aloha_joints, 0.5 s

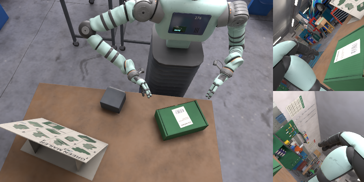R joints 22 75 -71 128 -68 -56 148, 378 -189 176, 71 42 -56, 49 28 83, 81, tips 13 -10 103, 18 88 105, 3 89 105. L joints -12 30 -11 144 49 -64 15, 337 157 179, 38 -24 -89, -74 50 -45, 81, tips 12 11 103, 18 -89 104, 4 -90 105. Torso joints 322. Base. Camera 867 -256 1023, -52 1 -86, -5 100 4
[-0.208, 0.529, -0.196, 2.512, 0.858, -1.117, 0.258, 1.00, 0.012, 0.011, 0.103, 0.018, -0.089, 0.104, 0.004, -0.090, 0.105, 0.377, 1.308, -1.242, 2.232, -1.181, -0.972, 2.578, 1.00, 0.013, -0.010, 0.103, 0.018, 0.088, 0.105, 0.003, 0.089, 0.105, 0.322, 0.000, 0.000, 0.000]

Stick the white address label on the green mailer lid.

done
